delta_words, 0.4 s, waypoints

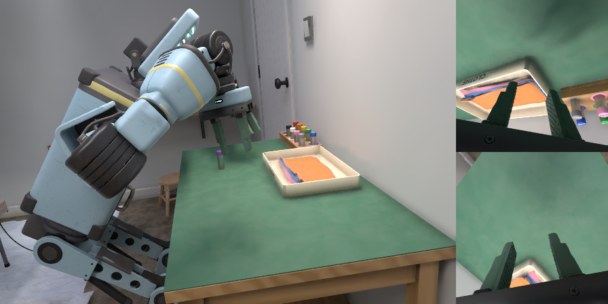R -4 192 704, 15 99 -6, -91 16 38, 45. L 62 261 1158, 40 87 -27, 58 -1 82, 40. Base. Camera 1178, -3 27 96, 99 11 0

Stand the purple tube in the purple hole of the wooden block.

R right 0 L left 131 down 20 near 28 cw 28 B500500500
